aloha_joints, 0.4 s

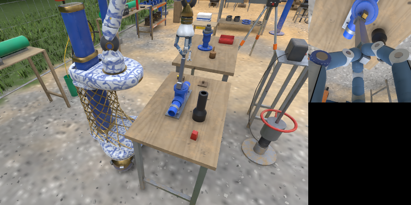R joints -34 16 -23 97 -1 68 11, 487 76 1050, 2 -13 -99, 100 1 1, 5, tips 0 -6 142, 13 4 145, -12 3 145. Torso joints 516. Base. Camera 711 -794 1433, -33 70 -64, 91 41 -2
[-0.587, 0.286, -0.408, 1.701, -0.019, 1.186, 0.186, 0.04, 0.000, -0.006, 0.142, 0.013, 0.004, 0.145, -0.012, 0.003, 0.145, 0.516, 0.000, 0.000, 0.000]

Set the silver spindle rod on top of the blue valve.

[-0.586, 0.286, -0.408, 1.696, -0.018, 1.191, 0.186, 0.04, 0.000, -0.007, 0.142, 0.014, 0.004, 0.145, -0.013, 0.003, 0.145, 0.516, 0.000, 0.000, 0.000]
